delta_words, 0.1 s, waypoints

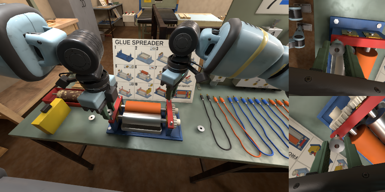R 107 298 299, 1 100 1, -65 1 -76, 27. L -123 297 211, 0 100 0, 23 0 97, 26. Base. Head 6 46. Camera 428, 0 72 70, 100 0 0

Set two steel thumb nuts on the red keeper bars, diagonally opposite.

R down 3 tipaway 0 close 26 L right 2 down 3 near 1 tipaway 0 close 26 B500501499 E498500
